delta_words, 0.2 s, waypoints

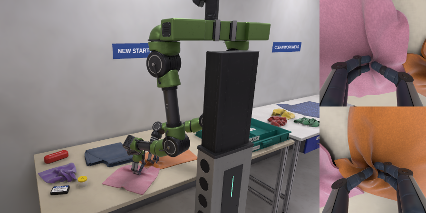R -41 798 1399, 1 100 0, 57 -1 82, 2, tips 0 -8 138, 12 11 142, -12 12 142. L -126 798 1279, 0 100 0, 57 0 82, 0, tips 0 5 136, 12 -12 141, -12 -12 141. Base. Camera 815, 0 28 96, 100 0 0

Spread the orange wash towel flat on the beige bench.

R left 3 near 4 open 5t500493505i500505503m500503502 L right 3 away 4 tipaway 0t500494500i500510499m500510499 B500500500
